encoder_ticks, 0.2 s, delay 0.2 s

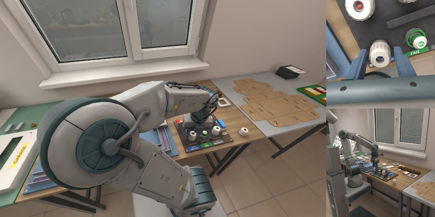R joints 97 -34 49 143 28 64 131, 259 -109 66, 0 0 -100, -31 -95 0, 43. Torso joints 355. Base. Camera 1 125 550, 68 -22 -70, -31 -95 0
3157,1664,2608,3675,2369,2771,3541,43,355,0,0,2048

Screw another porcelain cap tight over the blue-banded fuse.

3060,1718,2560,3675,2313,2737,3337,43,355,0,0,2048
